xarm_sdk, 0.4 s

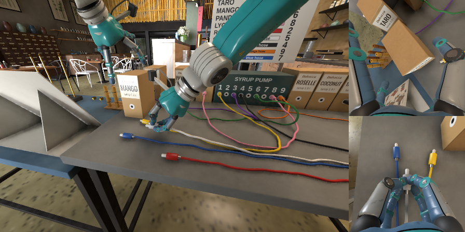R 495 -6 53, 25 60 -76, 45 -77 -46, 9, tips 0 -5 122, 7 0 122, 0 18 123, -17 0 123. L 636 76 217, 59 -26 -76, -40 -92 0, 112, tips 0 63 123, 96 0 109, 0 -63 123, -96 0 109. Base. Head -9 28. Camera 167 -14 244, 88 -14 -46, -15 -99 0
right.set_servo_cartesian([494.6, -6.4, 53.4, -149.0, -27.4, 14.7])
right.set_gripper_position(64)
right.move_thumb(0.0, -5.0, 122.4)
right.move_index(6.6, 0.0, 122.5)
right.move_middle(0.0, 17.8, 123.0)
right.move_ring(-17.5, 0.0, 123.0)
left.set_servo_cartesian([636.0, 76.1, 217.4, -180.0, -40.1, -23.8])
left.set_gripper_position(755)
left.move_thumb(0.0, 62.8, 123.1)
left.move_index(96.2, 0.0, 108.6)
left.move_middle(0.0, -62.6, 123.1)
left.move_ring(-96.1, 0.0, 108.7)
base.move(0.0, 0.0, 0.0)
head.move(-8.8, 27.6)

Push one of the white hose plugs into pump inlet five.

right.set_servo_cartesian([494.4, -6.2, 69.9, -149.0, -27.3, 14.8])
right.set_gripper_position(0)
right.move_thumb(0.0, 7.3, 114.7)
right.move_index(-12.0, 0.0, 110.0)
right.move_middle(0.0, -3.0, 112.5)
right.move_ring(2.3, 0.0, 112.3)
left.set_servo_cartesian([636.0, 76.2, 217.2, -180.0, -40.1, -23.8])
left.set_gripper_position(756)
left.move_thumb(0.0, 62.4, 122.9)
left.move_index(95.5, 0.0, 109.1)
left.move_middle(0.0, -63.4, 123.3)
left.move_ring(-95.8, 0.0, 109.0)
base.move(-0.2, 0.0, 0.0)
head.move(-8.7, 27.6)
